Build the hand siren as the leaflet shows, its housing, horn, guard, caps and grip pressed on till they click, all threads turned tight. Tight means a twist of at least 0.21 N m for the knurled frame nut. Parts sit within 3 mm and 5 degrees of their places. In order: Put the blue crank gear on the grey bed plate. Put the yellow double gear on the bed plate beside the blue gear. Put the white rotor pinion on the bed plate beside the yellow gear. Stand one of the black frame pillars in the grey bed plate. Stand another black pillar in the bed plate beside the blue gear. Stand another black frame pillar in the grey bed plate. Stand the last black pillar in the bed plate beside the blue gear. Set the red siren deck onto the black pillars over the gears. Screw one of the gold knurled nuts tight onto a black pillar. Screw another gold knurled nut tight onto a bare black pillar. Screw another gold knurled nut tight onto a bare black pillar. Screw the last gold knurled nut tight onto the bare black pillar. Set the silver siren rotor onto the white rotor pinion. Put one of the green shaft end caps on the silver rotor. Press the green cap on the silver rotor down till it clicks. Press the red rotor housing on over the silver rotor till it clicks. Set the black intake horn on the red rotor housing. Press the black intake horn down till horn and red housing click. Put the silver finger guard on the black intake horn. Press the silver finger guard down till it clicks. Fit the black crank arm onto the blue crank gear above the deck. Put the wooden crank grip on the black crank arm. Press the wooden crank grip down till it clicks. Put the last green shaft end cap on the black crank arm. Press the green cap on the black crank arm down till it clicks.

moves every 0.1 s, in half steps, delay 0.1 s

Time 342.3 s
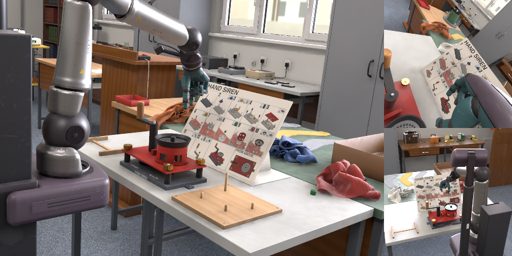C513 R507564614500600500530500595031t515515624i515578626m506544574r490540566l478539559e437484537

R622512460502512500500
R622514460502514498500
R622516460500514500500
R622518460500514500500
R622522460500514500500
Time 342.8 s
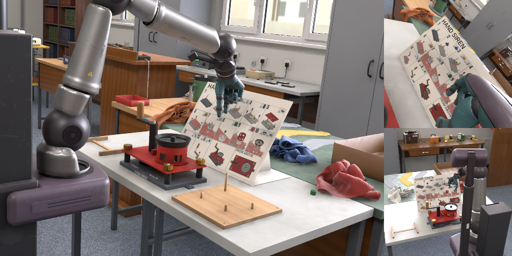C513 R534567606499600500539500592031t515515624i515578626m506544574r490540566l478539559e453489543

R620524461500512498500
R618528461500512498500
R618532461500512498500
R616536461502514500500
R616538461502514500500
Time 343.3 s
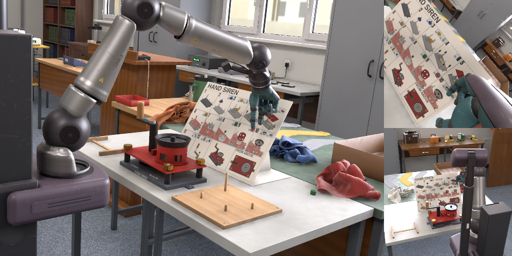C513 R561573598500600500548500588031t515515624i515578626m506544574r490540566l478539559e472499546

R614542461502514498500
R614546461500514498500
R612550464500514498500
R607560466500512500500
R597572468500512500500
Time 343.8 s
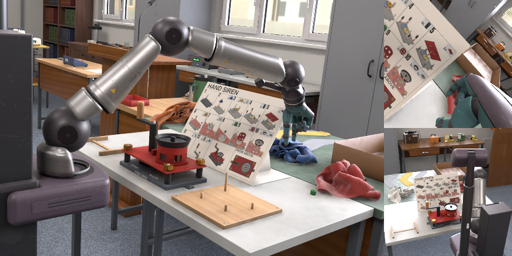C513 R586583590499600500557500582031t515515624i515578626m506544574r490540566l478539559e491516547

R579586474500512498500e565594506
R562594478500514498500
R541594487500512498500
R525584491500510498500
R512568497
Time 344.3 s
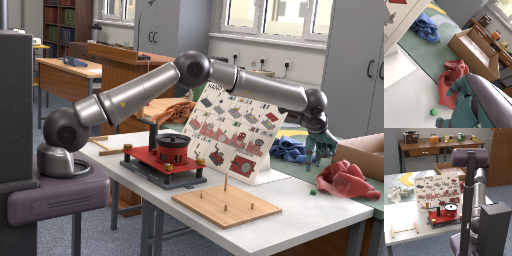C513 R601603585499600500564501577031t515515624i515578626m506544574r490540566l478539559e502533548

R504550498502506498500
R500530498
hold
hold
R498498500
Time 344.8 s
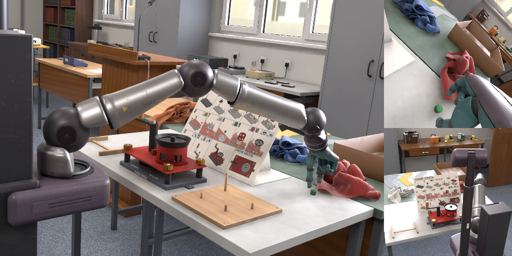C513 R603611585500600501566500575031t515515624i515578626m506544574r490540566l478539559e503535548

hold
R498500500t500505500i500495500
R498510500
R498520498498500500500t500505500i500495500
R496528499t500504500i500494500
R498528498t500504500i500494500
